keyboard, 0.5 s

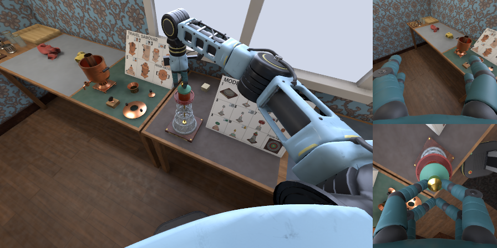R -27 407 503, 2 100 -2, 15 -2 -99, 17, tips 18 -17 131, 19 16 131, -19 7 128, -19 -4 127. L -604 214 168, -43 38 82, 88 0 47, 112, tips 19 66 131, 19 -66 131, -19 -66 131, -19 66 131. Base. Head -18 54. Camera 723, 0 81 59, 100 0 0

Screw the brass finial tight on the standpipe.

R> d12 w16 e63 j1 x15 thumb 0 -2 1 index 0 2 2 middle 0 3 1 ring 0 -4 3
